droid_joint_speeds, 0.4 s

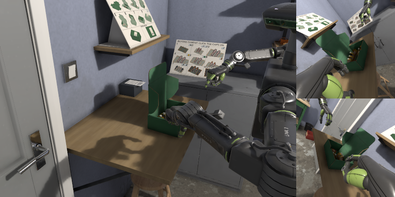R joints 64 101 -67 133 127 -34 -42, 349 -237 1055, 18 29 -94, 54 77 34, 0, tips 33 79 94, 29 110 121, 5 40 64, -10 37 60, -22 37 57. L joints 83 98 -83 135 115 -36 -31, 353 240 1052, 20 -28 -94, -54 77 -34, 45, tips 15 -17 124, 24 -77 125, 6 -77 125, -10 -40 66, -21 -39 60. Torso joints 444. Base. Camera 95 968 1515, 43 -80 -41, -88 -48 1

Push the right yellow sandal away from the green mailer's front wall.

[0.00, 0.00, 0.00, 0.00, 0.00, 0.00, 0.00, 1.00, -0.003, 0.001, 0.000, 0.000, 0.000, 0.000, 0.000, 0.000, 0.000, 0.000, 0.000, 0.000, 0.003, -0.002, 0.002, 0.00, 0.00, 0.00, 0.00, 0.00, 0.00, 0.00, 0.58, 0.122, -0.193, -0.109, 0.008, -0.157, -0.068, -0.007, -0.179, -0.046, -0.017, -0.229, 0.105, -0.040, -0.136, 0.108, 0.000, 0.000, 0.000, 0.000]
